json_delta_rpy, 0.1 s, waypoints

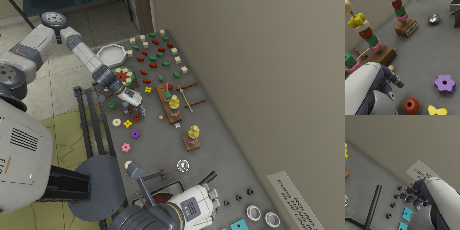R 575 -199 278, 0 0 -100, 98 20 0, 70, tips 15 5 124, 21 89 126, 4 90 126, -12 90 121, -28 92 108. L 419 203 51, -8 -24 -97, -95 31 0, 39, tips 14 -10 124, 15 -84 126, 7 -43 74, -9 -40 66, -22 -39 59. Camera 536 -194 773, 7 44 -89, 98 -18 -1

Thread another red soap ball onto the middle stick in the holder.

{"right": {"position": {"x": 0.5, "y": 0.3, "z": 0.0}, "grip": 0.72, "thumb": {"thumb_x": 0.0, "thumb_y": 0.1, "thumb_z": 0.7}, "index": {"index_x": 0.0, "index_y": 0.2, "index_z": 0.0}, "middle": {"middle_x": 0.0, "middle_y": 0.2, "middle_z": 0.0}, "ring": {"ring_x": 0.0, "ring_y": 0.2, "ring_z": 0.0}, "little": {"little_x": 0.1, "little_y": 0.0, "little_z": 0.0}}, "left": {"position": {"x": 0.1, "y": 0.0, "z": -15.1}, "rotation": {"roll": -0.4, "pitch": -0.2, "yaw": -0.1}, "grip": 0.34, "thumb": {"thumb_x": 0.0, "thumb_y": -4.0, "thumb_z": 0.0}, "index": {"index_x": 0.0, "index_y": 3.3, "index_z": 0.0}, "middle": {"middle_x": 0.0, "middle_y": 0.0, "middle_z": -0.1}, "ring": {"ring_x": -0.1, "ring_y": -0.5, "ring_z": -0.5}, "little": {"little_x": 0.1, "little_y": 0.0, "little_z": 0.0}}}
